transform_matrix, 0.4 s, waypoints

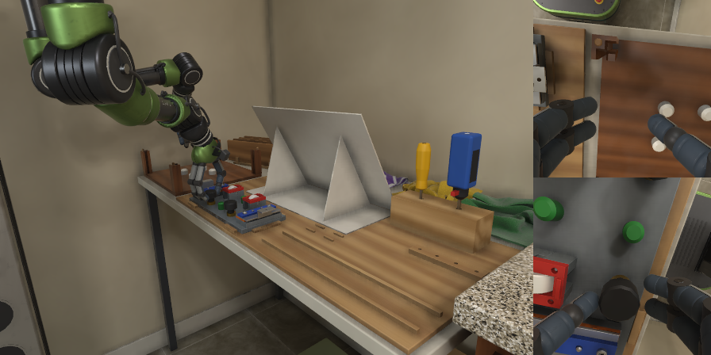R 385 47 57, -1 -1 -100, -94 -34 2, 38, tips 0 -29 146, 12 27 147, -12 27 147. L 425 283 166, 0 0 -100, 0 100 0, 44, tips 0 31 146, 12 -30 146, -12 -30 147. Base. Camera -18 -831 366, 54 80 -28, 82 -57 -5
right matrix: 0.336 -0.942 -0.014 0.385 -0.942 -0.336 -0.006 0.047 0.001 0.015 -1.000 0.057; gripper: 0.038; thumb: 0.000 -0.029 0.146; index: 0.012 0.027 0.147; middle: -0.012 0.027 0.147
left matrix: -1.000 -0.004 -0.001 0.425 -0.004 1.000 -0.004 0.283 0.001 -0.004 -1.000 0.166; gripper: 0.044; thumb: 0.000 0.031 0.146; index: 0.012 -0.030 0.146; middle: -0.012 -0.030 0.147
base: 0.000 0.000 0.000

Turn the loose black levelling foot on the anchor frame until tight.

right matrix: 0.436 -0.900 -0.002 0.387 -0.900 -0.436 -0.002 0.047 0.001 0.003 -1.000 0.058; gripper: 0.039; middle: -0.012 0.026 0.147
left matrix: -1.000 -0.004 -0.001 0.425 -0.004 1.000 -0.003 0.283 0.001 -0.003 -1.000 0.166; thumb: 0.000 0.032 0.146; index: 0.012 -0.029 0.146
